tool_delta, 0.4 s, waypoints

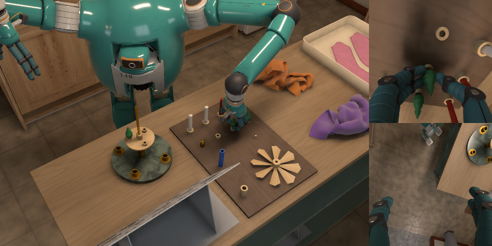R -492 746 900, 0 100 0, 84 0 -55, 126, tips 0 -75 146, 12 74 147, -12 74 147. L 177 1072 964, 6 98 18, -77 -7 64, 14, tips 0 16 145, 12 -15 146, -12 -16 146. Base. Camera 1115, 0 74 67, 100 0 0

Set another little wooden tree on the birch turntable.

R500500500 L518512449500501494486t500490497i500507498m500509498
